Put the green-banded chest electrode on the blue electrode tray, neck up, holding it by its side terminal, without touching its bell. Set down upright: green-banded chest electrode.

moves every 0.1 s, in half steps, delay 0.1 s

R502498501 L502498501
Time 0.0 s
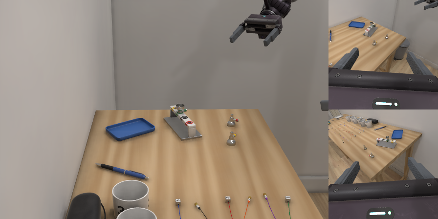C524 R561586574442536427424508564110e655502630 L585583451443536574579500561110e630485377

hold
R503498499e501502503 Le498500499
Re502504505 Le496500499
Re502504507 L503498499e494500498
Re501502509 Le492500497
Re502504511 Le491502497
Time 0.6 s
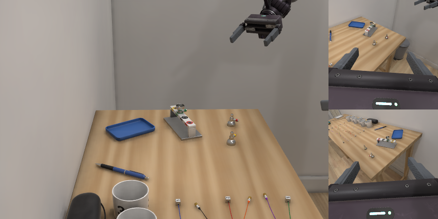C524 R561586574442536427424508564110e655502631 L585583451443536574579500561110e629485377

Re502504511 Le491502497
Re500502513 Le488500498
R502496501e497500514 Le488500498
Re495500513 Le487502500
Re493498512 Le487500501
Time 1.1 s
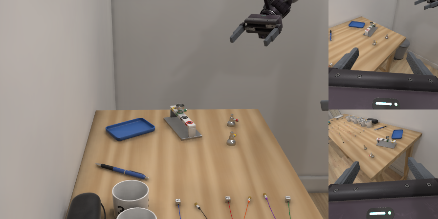C524 R561585574442536427424508564110e655503634 L585583451443536574579500561110e627485376

Re490496511 Le487500501
Re483492511 Le488500504
Re479488509 Le488502504
Re478488507 Le490502505
R503500499e480490503 Le492502505
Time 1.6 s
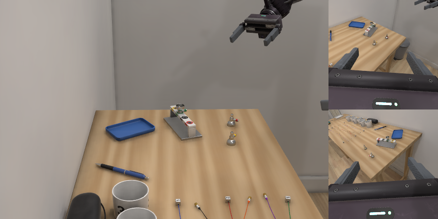C524 R561585574442536427424508564110e652501637 L585583451443536574579500561110e623486377

Re482492502 Le492502505
Re485494501 Le494502504
Re491498501 Le497502503
L502502501
hold
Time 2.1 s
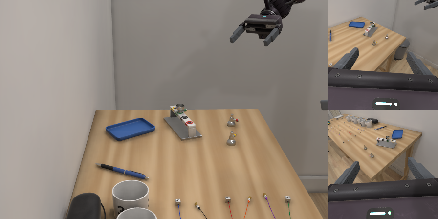C524 R561586574442536427424508564110e647498638 L585583451443536574579500561110e621485378

L503500499
hold
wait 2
R488506481503504499460
R474514461503510499460
R462520441505514498460
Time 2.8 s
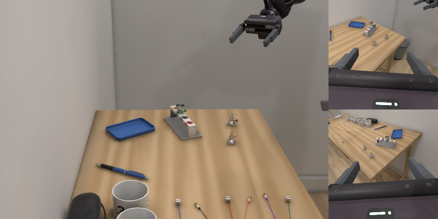C524 R560586573441537428425508565110e648500638 L585583451443536574579500561110e621486378

R452524429508518496500
R448526421508518495460
R448528421508518495460
R446530422508518496460 L500500500
R447532425508518496460
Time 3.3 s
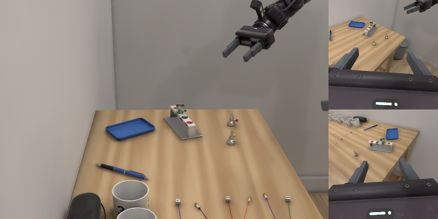C524 R546593553432543440436506577063e655534629 L585583451443536574579500561110e621486378

R448532427508520495468
R447536429508520495500
R445538430508520496500
R447542436508518496500
R454540447506516496500
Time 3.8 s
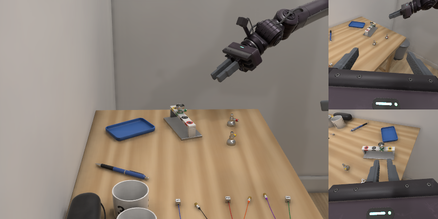C524 R530603532425549456451503587017e644559608 L585583451443536574579500561110e621486378

R463536463505514498500
R475530482503510497500
R485520494503506499500
R496510500
R499502502500502500500
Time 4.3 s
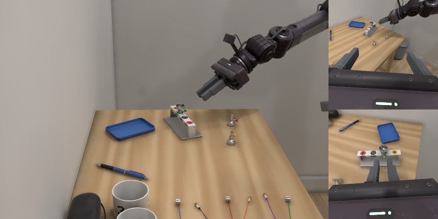C524 R520612522422553466460500592017e635567594 L585583451443536574579500561110e621486378

R501498503
hold
hold
hold
R502500505
hold
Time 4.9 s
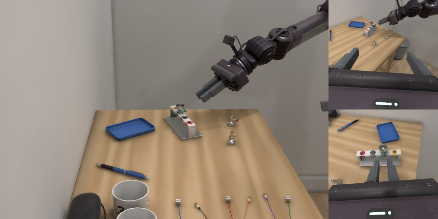C524 R520612522422553467461500592017e635567593 L585583451443536574579500561110e621486378

R503498503
hold
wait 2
R486514497500498500500
R470526489500496500500
R466528487
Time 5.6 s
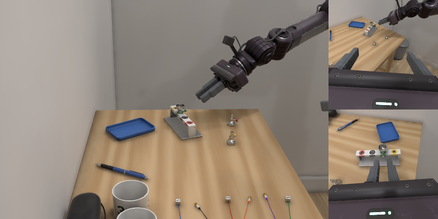C524 R519613522422553467460500592017e634567593 L585583451443536574579500561110e621486378

R471526487
R480520490
R487514495
R492508497e493506485
R494504498
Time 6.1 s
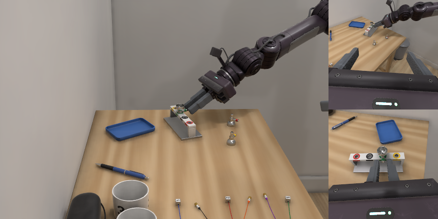C524 R511620519423553466459500591017e627568587 L585583451443536574579500561110e621486378

hold
hold
R503498503500500500483
hold
hold
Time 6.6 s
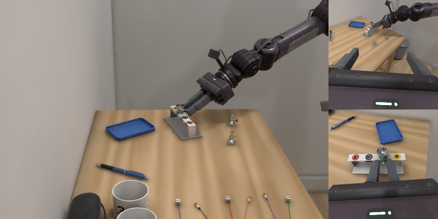C524 R511621519423553466459500591017e627569585 L585583451443536574579500561110e621486378

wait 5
R500496500499500502508
R500492500
R500488500
R501488503
hold
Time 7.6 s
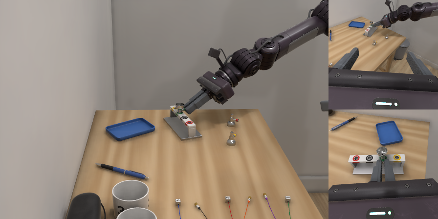C524 R510620518422553466459500591006e627569586 L585583451443536574579500561110e621486378

R502498501500500500508
hold
hold
R501498503500500500508
hold
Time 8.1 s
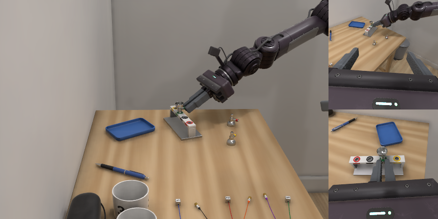C524 R510619518422553466459500591006e627568586 L585583451443536574579500561110e621486378

hold
R500494500497500501500
R496488499497500503500
R492488497499500504500
R492490497499500504500
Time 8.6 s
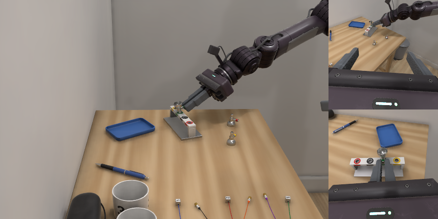C524 R509618518422552465459500591007e626568586 L585583451443536574579500561110e621486378

R492492497498500506508
R491492497498500506500
R491494497499500504500
R491496497499500504500
R489496494496500505500
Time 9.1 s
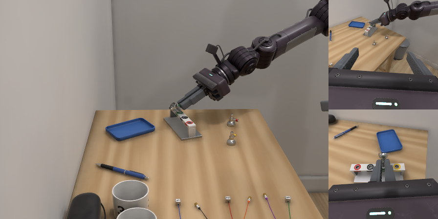C524 R506616517420548464459500591007e625568585 L585583451443536574579500561110e621486378

R489496494
R489494496499500502500
R489488496
R487476495
R485466494
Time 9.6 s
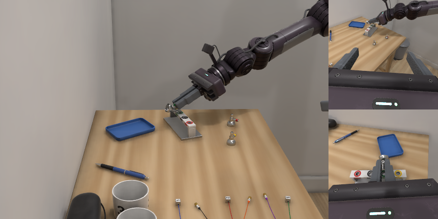C524 R503614515419546464459500591007e622568583 L585583451443536574579500561110e621486378

R491476497
hold
hold
R497494501487508495500
R494492500473516486500
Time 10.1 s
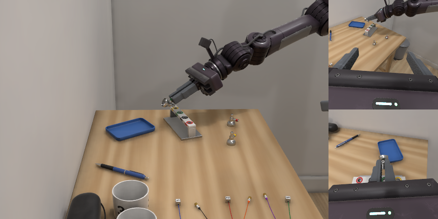C524 R501610514419546464460501592006e620568582 L585583451443536574579500561110e621486378

R489490496463524480500
R485490494454530474500e504512450
R481492495448534472500e503510441
R481492495447536472500e498506442
R481494495447536472500e494504440
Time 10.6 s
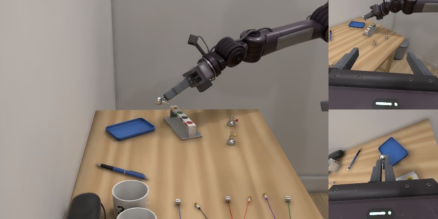C524 R496608513420549466490546588006e621570572 L585583451443536574579500561110e621486378

R481496495447538472500e493500438
R481498495447538472500e491496437
R481500495446540474500e485492443
R481502495446540474500e478488462
R480504497447540472500e471486481
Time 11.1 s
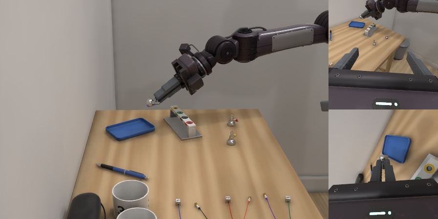C524 R490608511422553468535580549006e620570556 L585583451443536574579500561110e621486378

R482506497447540472500e467486496
R482508497448542474500e467486503
R483510500448542474500e467484503
R485512499448542474500e470484495
R486514497448542474500e470484493
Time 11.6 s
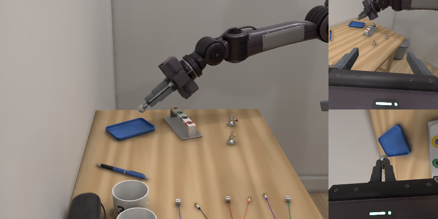C524 R484611510424558470563576487006e612566554 L585583451443536574579500561110e621486378

R487514500448544474500e472484490
R489514500448544474500e473482492
R491516501448544474500e474482490
R491518501451542476500e475482493
R493518502456540480500e475482497
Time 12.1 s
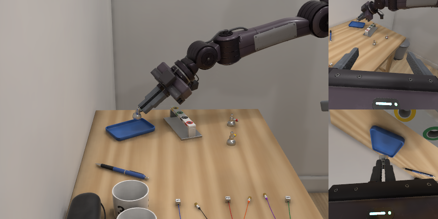C524 R480616509427562472560539430006e606562552 L585583451443536574579500561110e621486378

R497516503466534483500e480484497
R499512504473524488500e482486496
R499508502482516491500e486490497
R502504501491508495500e490492498
R502500501496502499500
